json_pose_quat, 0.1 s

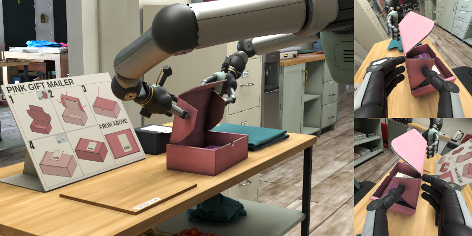R 561 -105 178, -16 90 -40, 90 30 31, 35, tips 0 -27 145, 23 27 147, 0 26 147, -23 26 147. L 549 116 178, -6 -92 -39, -93 19 -31, 36, tips 0 28 145, 23 -26 147, 0 -25 147, -23 -26 147. Camera -315 1409 433, 55 -82 -18, -83 -56 0
{"right": {"position": [0.561, -0.105, 0.178], "rotation": [0.353, -0.420, -0.724, -0.417], "gripper": 0.035, "thumb": [0.000, -0.027, 0.145], "index": [0.023, 0.027, 0.147], "middle": [0.000, 0.026, 0.147], "ring": [-0.023, 0.026, 0.147]}, "left": {"position": [0.549, 0.116, 0.178], "rotation": [0.331, 0.459, -0.696, 0.442], "gripper": 0.036, "thumb": [0.000, 0.028, 0.145], "index": [0.023, -0.026, 0.147], "middle": [0.000, -0.025, 0.147], "ring": [-0.023, -0.026, 0.147]}}

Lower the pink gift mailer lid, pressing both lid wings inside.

{"right": {"position": [0.546, -0.105, 0.176], "rotation": [0.332, -0.432, -0.719, -0.432], "gripper": 0.034, "thumb": [0.000, -0.026, 0.145], "index": [0.023, 0.024, 0.146]}, "left": {"position": [0.544, 0.116, 0.176], "rotation": [0.332, 0.435, -0.712, 0.440], "gripper": 0.035, "index": [0.023, -0.025, 0.147]}}
